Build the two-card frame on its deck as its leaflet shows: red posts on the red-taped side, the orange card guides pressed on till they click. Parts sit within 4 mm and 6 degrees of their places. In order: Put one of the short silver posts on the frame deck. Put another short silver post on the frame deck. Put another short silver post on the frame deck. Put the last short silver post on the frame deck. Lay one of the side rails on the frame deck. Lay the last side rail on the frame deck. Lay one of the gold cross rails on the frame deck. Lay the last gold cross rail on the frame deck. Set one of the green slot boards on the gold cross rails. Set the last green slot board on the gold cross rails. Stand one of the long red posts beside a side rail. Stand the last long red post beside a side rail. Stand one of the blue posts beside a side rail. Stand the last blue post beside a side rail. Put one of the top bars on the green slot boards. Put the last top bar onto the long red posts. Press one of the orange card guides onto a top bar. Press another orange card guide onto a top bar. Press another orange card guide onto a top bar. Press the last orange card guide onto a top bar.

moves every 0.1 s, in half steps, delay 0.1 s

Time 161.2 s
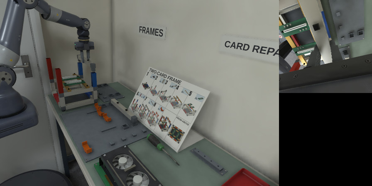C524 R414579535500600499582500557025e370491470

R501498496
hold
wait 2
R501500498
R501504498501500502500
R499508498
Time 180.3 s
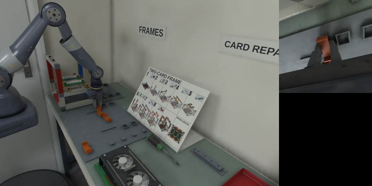C524 R442638487499600499582501557022e403507466

hold
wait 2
R500486500
R498468501
R497440503
R494418508
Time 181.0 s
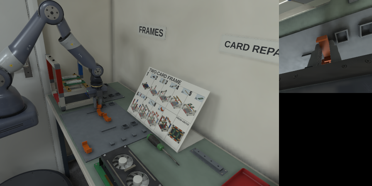C524 R442633487499600499582501557021e401505465

R493404510
R491396513
R490394515
R490396515
R490396515
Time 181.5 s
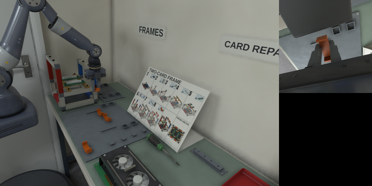C524 R440606491500600499582501557021e386493458

R490394515
R489394513
R490402515
R486420523
R478446533
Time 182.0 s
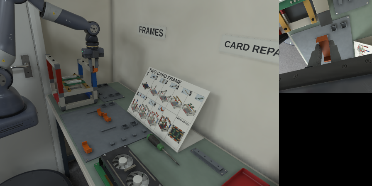C524 R437579495500600499582501557021e374486452

R468472555
R455488577
R448498587
R444500590
R446500590
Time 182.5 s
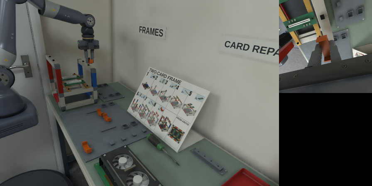C524 R426573514500600499582501557021e370486457

R446500590
R446498590
R446498588500498500500
R451504578
R461510563
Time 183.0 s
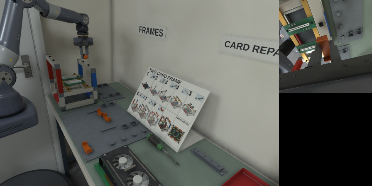C524 R413573536500600498582501557021e369490469

R476514540502500501500
R488516518
hold
R499502498
hold
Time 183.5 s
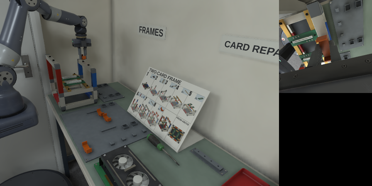C524 R407577546500600499582501558021e368493475

R499500498
hold
R499504496
R500510494
R499512496
R499510496
hold
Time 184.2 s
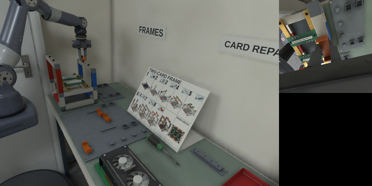C524 R407579546500600499582501558021e368493475

R501502496
R501502498
R502504499
hold
R500502500
